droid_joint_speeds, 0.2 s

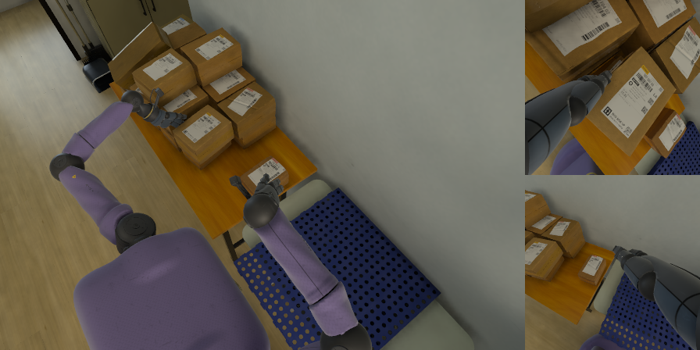R joints 139 9 -79 94 107 -76 104, 412 115 405, -32 50 -81, 94 7 -33, 26, tips 52 88 63, 26 129 85, 7 129 85. L joints 83 110 -67 93 126 -71 75, 417 575 219, 37 -83 -42, -29 -53 79, 27, tips 52 -88 63, 26 -131 83, 7 -131 83. Torso joints 199. Camera 232 -241 1198, 27 43 -86, 81 -58 -4

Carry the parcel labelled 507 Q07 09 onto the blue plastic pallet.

[-0.39, -0.05, -0.04, 0.19, -0.22, 0.60, 0.44, 0.69, 0.000, 0.000, 0.000, 0.000, 0.000, 0.000, 0.000, 0.000, 0.000, -0.01, 0.01, -0.02, 0.08, -0.01, 0.07, 0.04, 0.67, 0.000, 0.000, 0.000, 0.000, 0.000, 0.000, 0.000, 0.000, 0.000, 0.000]
